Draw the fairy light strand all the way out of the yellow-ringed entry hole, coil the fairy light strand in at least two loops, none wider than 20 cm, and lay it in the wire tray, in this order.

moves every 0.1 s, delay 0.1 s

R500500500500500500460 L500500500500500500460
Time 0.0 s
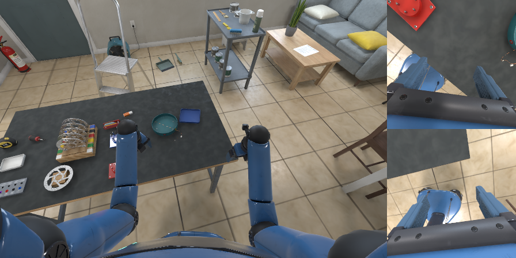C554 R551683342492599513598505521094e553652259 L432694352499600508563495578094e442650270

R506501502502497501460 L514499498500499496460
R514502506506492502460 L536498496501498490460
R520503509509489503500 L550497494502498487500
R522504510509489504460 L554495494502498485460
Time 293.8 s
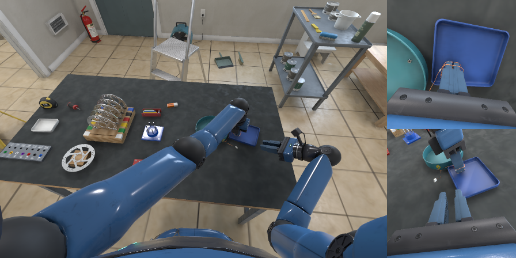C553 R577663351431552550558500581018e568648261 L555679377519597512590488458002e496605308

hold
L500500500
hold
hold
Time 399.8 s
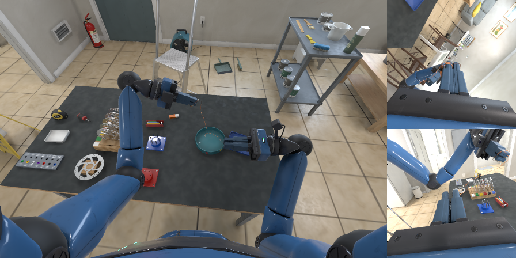C553 R523617325400504507507500600008e556650254 L501608364594534497533415541002e445634300

hold
hold
hold
hold
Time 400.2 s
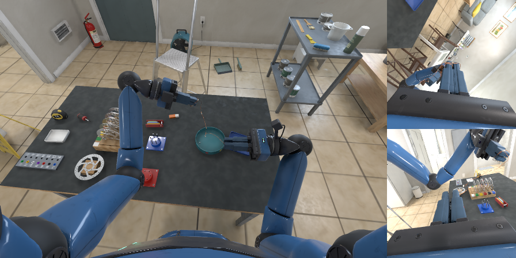C553 R523617325400504507507500600008e556650254 L501608364594534496533415541002e445634300

hold
hold
hold
hold
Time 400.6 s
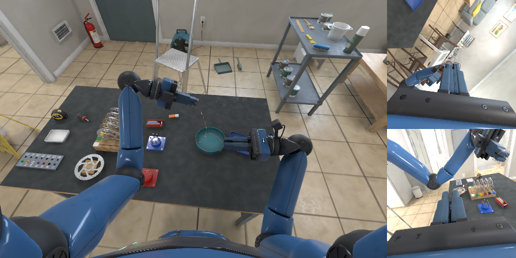C553 R523617325400504507507500600008e556650254 L501608364594534496533415541002e445634300

hold
hold
hold
hold
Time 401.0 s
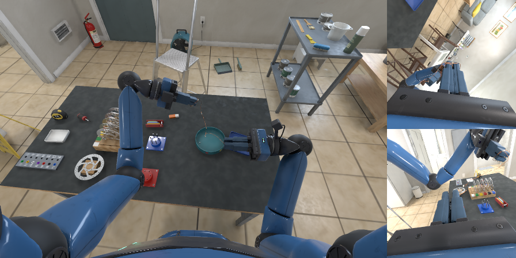C553 R523617325400504507507500600008e556650254 L501608364594534496533415541002e445634300

hold
hold
hold
hold
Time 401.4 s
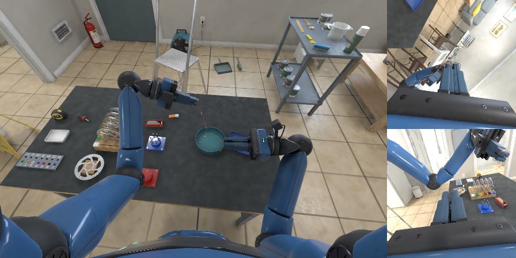C553 R523617325400504507507500600008e556650254 L501608364594534496533415541002e445634300

hold
hold
R492520503 L503493499
R484540509 L506487499
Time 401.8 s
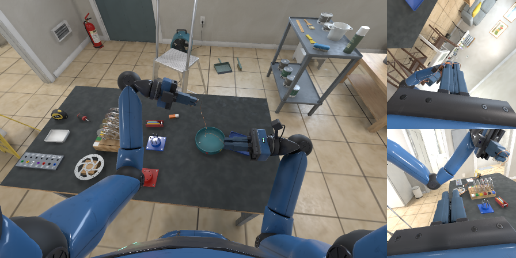C553 R523618325400504507507500600008e556650254 L501608364594534496533415541002e445634300

R482546517 L506484497
R484543525 L506485494
R486536534 L506486491
R489530541 L505488488
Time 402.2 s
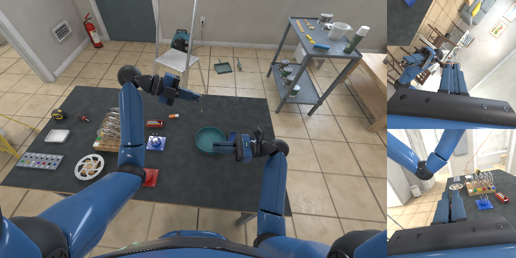C553 R515637334400503506506501600008e555650253 L504601362594535497533415541002e446632302

R492522547 L504489485
R495514550 L504491483
R498504552 L503494480
R502496552 L501498479
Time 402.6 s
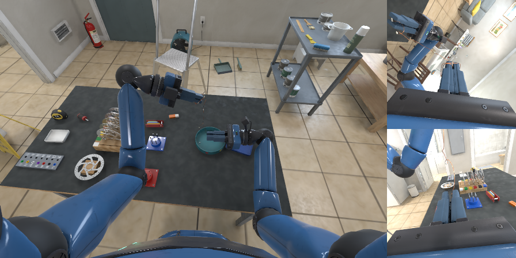C553 R512646354400503506506501600008e557647269 L505597355594535497533415541002e447633301

R505487551 L499501478
R508478548 L498505478
R510470543 L496510479
R512464537 L495513481
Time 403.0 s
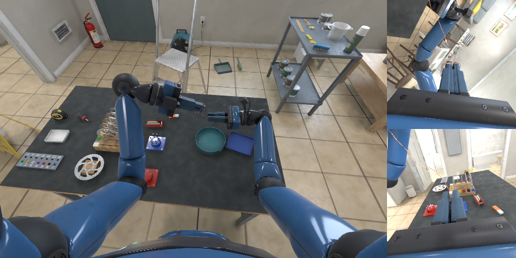C553 R514641373400503506506501600008e560637291 L505598347594535497533415541002e447637295

R514459530 L494516483
R516455522 L493519485
R516452513 L493521489
R516451504 L493523494
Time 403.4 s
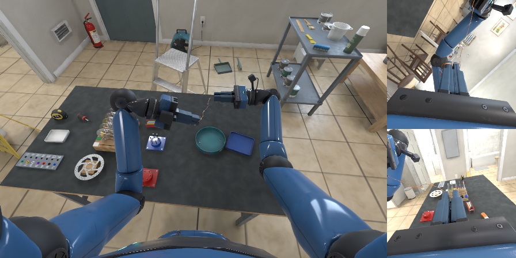C553 R520623387400504507507501600008e564626304 L502605339594534497533415541002e446642285

R516451495 L492525499499500500500
R515452487 L491526503
R514454479 L491525507
R512458471 L492524512
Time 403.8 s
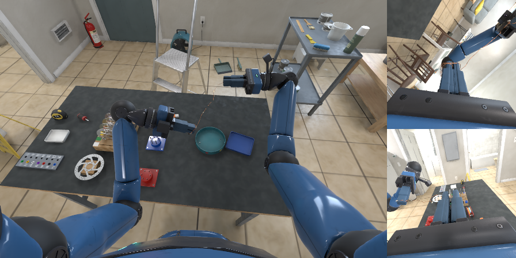C553 R527602386400504507507500600008e568622307 L499616339594534496532415542002e444645278

R510464464 L493522517
R508470458 L495520521
R506476454 L496516525
R503483450 L497513528
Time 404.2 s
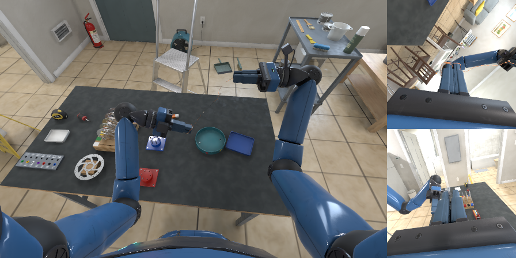C553 R532584368400504508508500600008e570626302 L496627347594534496532415542002e443645278

R500492448 L498508530
R497500448 L500504531
R494508449 L502499532
R491515451 L504494533
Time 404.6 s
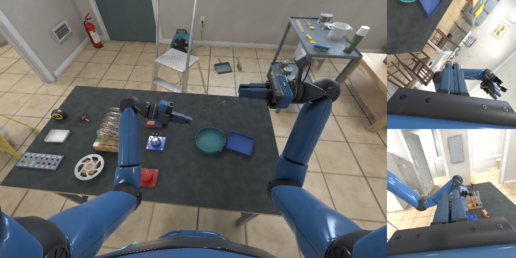C553 R531582346400504508508500600008e570635291 L495630361594534496533415542002e443641288

R489523455 L506488532
R486530458 L508483530
R484536464 L510478526
R483540471 L511473523
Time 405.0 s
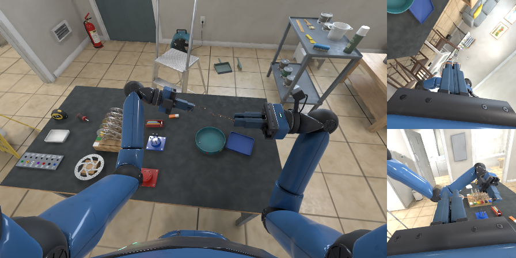C553 R526593326400504508508500600008e564645272 L499624374594534496533415542002e444633300

R482544479 L512470518
R481547486 L513467514
R481548495 L513465508
R482548503 L514463502
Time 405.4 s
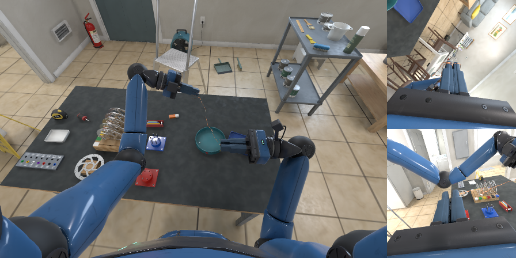C553 R518612319400503507507500600008e555650251 L504610382594534496533415542002e446625311

R483547511 L515462495
R483545519 L514462490
R485541527 L513464482
R487537534 L512466476
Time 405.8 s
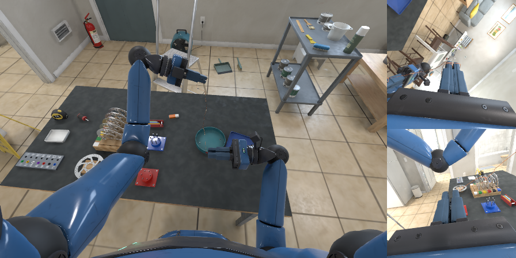C553 R510633325400503506506500600008e552651245 L510594379594535497533415542002e449620315

R489531541 L511471470
R491524545 L509475465
R494517549 L506480460
R497510551 L504486456
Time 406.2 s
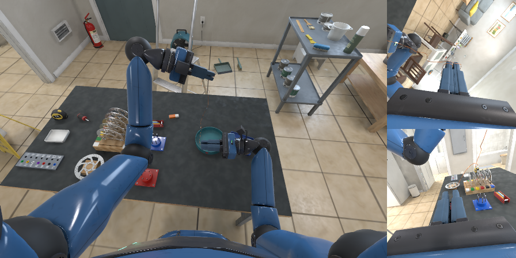C553 R505646343400503506506500600008e554649257 L515582365594535497532415542002e452621314

R500501553 L502493454
R502494553 L500499453
R504487552 L497508453
R506481550 L494516454
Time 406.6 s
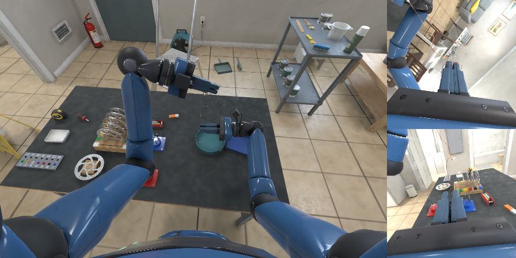C553 R505646365400503506506500600008e556643279 L515579345594534497532415542002e454627308

R508473546 L492522458
R509467541 L490528462
R510462534 L489534467
R511458528 L488537473
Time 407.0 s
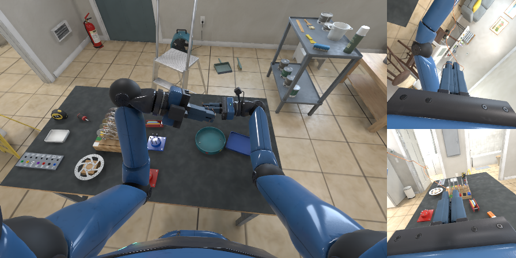C553 R509634385400504507507500600008e558630299 L511590327594534497532415542002e451638292

R513454521 L486541479
R514452515 L486544485
R514450507 L486545493
R514450500 L486545500
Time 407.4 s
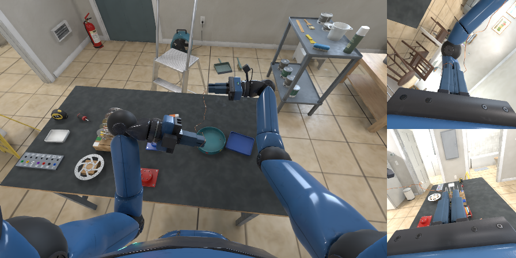C553 R515614393400504507507500600008e562621310 L505609319594534497532415542002e446648270

R514451492 L486544507
R513452485 L487543514
R511455478 L488541520
R510458472 L489538526
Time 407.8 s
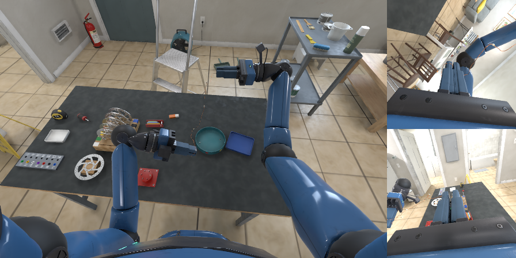C553 R520595390400504507507500600008e565618311 L500626322594534496532415542002e444650258

R508463466 L491534531
R506467461 L492529536
R504473457 L495524540
R502479453 L497519543
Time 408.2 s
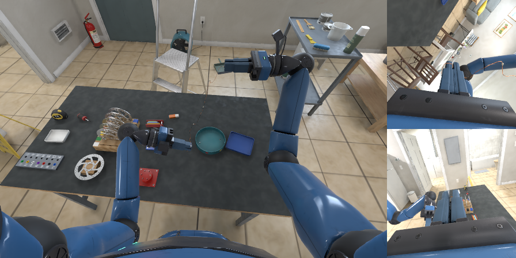C553 R524577373400504508508500600008e567622307 L496642338594534496532415542002e444649263

R499486450 L499513546
R498491451 L500507544
R498496469 L501503527
L500500509
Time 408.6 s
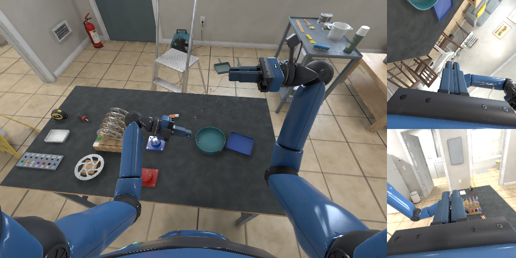C553 R523571353400504508508500600008e568629299 L495648357594534496532415541002e443645279

R500500499
hold
hold
hold
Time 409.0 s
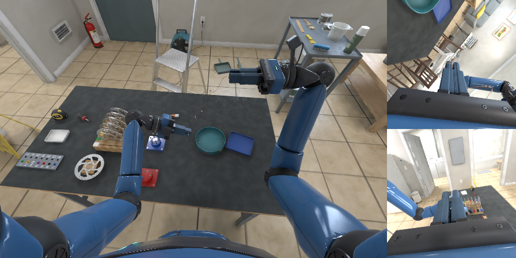C553 R523571352400504507507500600008e568630298 L495648357594534497533415542002e443644281

L501499499
hold
hold
hold
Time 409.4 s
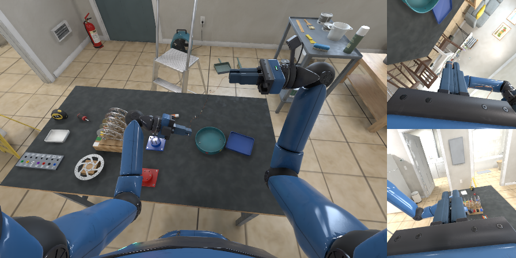C553 R523571352400504507507500600008e568630298 L495648357594534496533415542002e443644281

hold
hold
hold
hold
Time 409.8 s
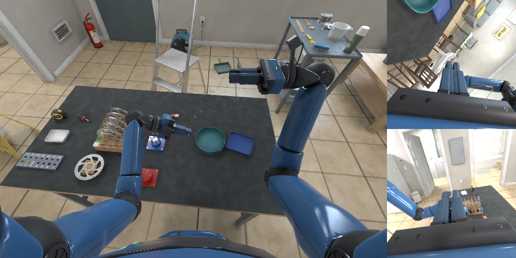C553 R523571352400504507507500600008e568630298 L495648357594534496533415542002e443644281

hold
hold
hold
hold
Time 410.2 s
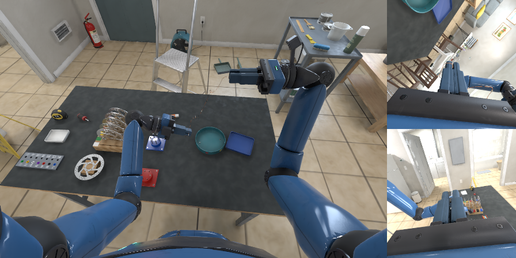C553 R523571352400504507507500600008e568630298 L495648357594534496533415542002e443644281

hold
hold
hold
hold
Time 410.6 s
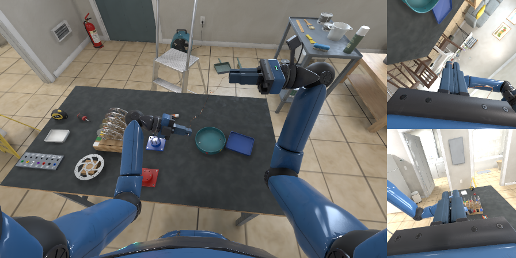C553 R523571352400504507507500600008e568630298 L495648357594534496533415542002e443644281

hold
hold
hold
hold
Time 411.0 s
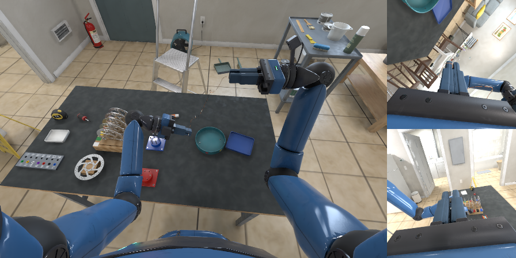C553 R523571352400504507507500600008e568630298 L495648357594534496533415542002e443644281

hold
hold
hold
hold
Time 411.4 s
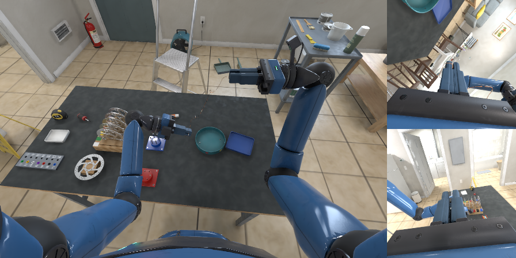C553 R523571352400504507507500600008e568630298 L495648357594534496533415542002e443644281

hold
hold
hold
hold
